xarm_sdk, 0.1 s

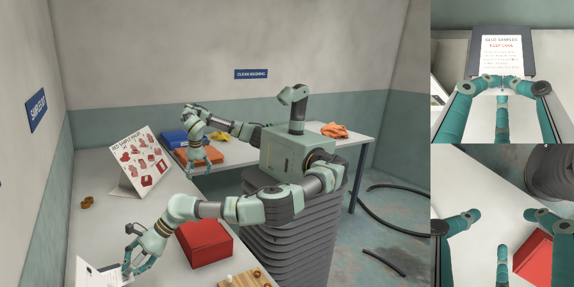R 395 -220 182, -11 -21 -97, 1 98 -21, 72, tips 0 -44 147, 38 22 147, -38 22 146. L 770 131 87, 70 -3 -72, 32 -88 35, 7, tips 0 11 146, 9 -3 145, -11 -7 146. Base. Camera 831 783 701, -44 -83 -33, -89 46 2
right.set_servo_cartesian([395.0, -220.0, 181.7, -167.8, -6.0, 178.4])
right.set_gripper_position(434)
right.move_thumb(0.0, -44.2, 146.6)
right.move_index(38.2, 21.8, 146.6)
right.move_middle(-38.4, 22.5, 146.4)
left.set_servo_cartesian([770.2, 131.2, 86.9, 153.9, -37.2, 36.2])
left.set_gripper_position(42)
left.move_thumb(0.0, 11.2, 146.2)
left.move_index(9.4, -3.2, 145.3)
left.move_middle(-11.5, -6.6, 146.4)
base.move(0.0, 0.0, 0.0)

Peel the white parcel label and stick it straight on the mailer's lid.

right.set_servo_cartesian([394.7, -219.9, 181.8, -167.7, -6.0, 178.4])
right.move_thumb(0.0, -44.0, 146.9)
right.move_index(38.3, 21.9, 147.0)
right.move_middle(-38.2, 22.2, 146.4)
left.set_servo_cartesian([767.7, 131.9, 85.3, 154.2, -36.9, 36.1])
left.set_gripper_position(0)
left.move_thumb(0.0, 4.7, 142.6)
left.move_index(1.1, -0.9, 140.4)
left.move_middle(-2.0, -0.5, 140.6)
base.move(0.0, -0.1, 0.0)
